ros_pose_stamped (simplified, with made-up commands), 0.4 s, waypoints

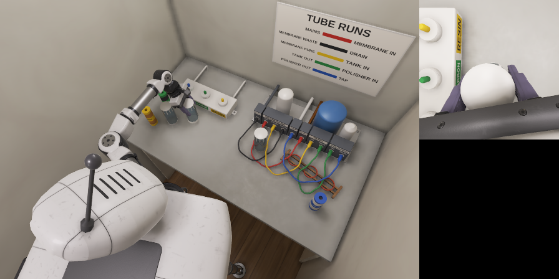R 782 120 951, -4 -37 -93, -99 12 0, 59. Base. Camera 105 -271 1993, 43 22 -87, 20 -97 -15
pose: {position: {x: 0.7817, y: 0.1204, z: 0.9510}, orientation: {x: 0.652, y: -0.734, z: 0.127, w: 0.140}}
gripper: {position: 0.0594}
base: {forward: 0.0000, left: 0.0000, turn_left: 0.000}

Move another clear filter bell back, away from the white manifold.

pose: {position: {x: 0.6926, y: -0.0087, z: 0.9500}, orientation: {x: 0.652, y: -0.734, z: 0.127, w: 0.144}}
gripper: {position: 0.0551}
base: {forward: -0.0001, left: 0.0000, turn_left: 0.000}
